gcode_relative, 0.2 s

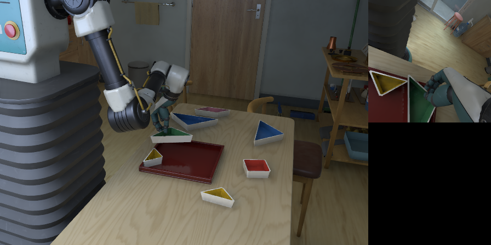R 323 -280 836, -6 -27 -96, 21 94 -27, 0, tips 16 40 124, 24 54 125, 6 51 125, -10 43 56, -22 42 51. Base. Camera -803 -747 1413, 86 30 -41, 34 -94 3

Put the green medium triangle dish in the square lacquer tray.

G91 G1 X-0.4 Y0.4 Z0.3
M100 (base) 0.2 -5.0 2.3
